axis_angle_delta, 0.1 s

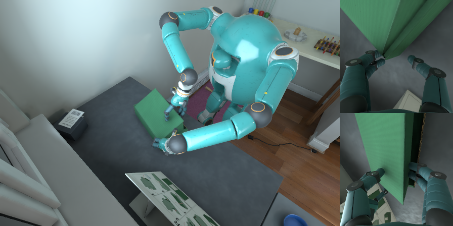R 501 77 123, 33 1 -94, -94 -3 -33, 51, tips 0 -35 146, 12 33 147, -12 33 147. L 613 165 52, 2 -50 -87, -60 68 -41, 50, tips 0 34 145, 12 -34 147, -12 -33 147. Base. Camera 816 551 838, -34 -54 -77, -85 53 1

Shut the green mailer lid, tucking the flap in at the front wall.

right position: -0.6 -0.1 -0.9; rotation: -0.04 -0.98 -0.21 2.2; gripper: 3.8; thumb: 0.0 0.0 0.0; index: 0.0 -0.3 0.0; middle: 0.0 -0.3 0.0
left position: -0.1 -0.1 0.0; rotation: -0.09 0.08 -0.99 0.3; gripper: 4.9; thumb: 0.0 0.0 0.0; index: 0.0 0.3 0.0; middle: 0.0 0.1 -0.1
base: 0.0 0.0 0.0
